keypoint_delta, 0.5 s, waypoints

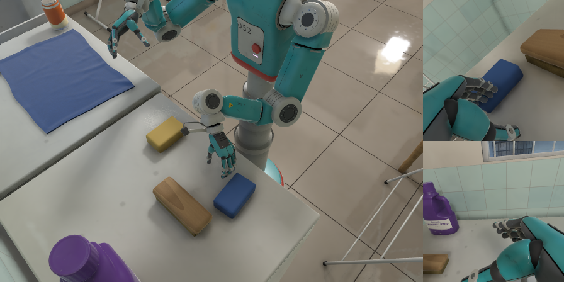R -196 466 606, 35 53 -77, -90 -4 -43, 63, tips 10 -8 81, 14 69 82, 3 70 83, -8 70 80, -19 69 68. L -2 679 412, -18 94 -28, -66 10 75, 46, tips 10 -3 82, 14 -59 83, 3 -59 83, -9 -60 81, -18 -60 71. Camera 729, -2 81 59, 100 2 0

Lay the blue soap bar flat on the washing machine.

R500500501499500500499500500 L550459465481498507521504498t500522493i500478492m500478493r500479493l499483490
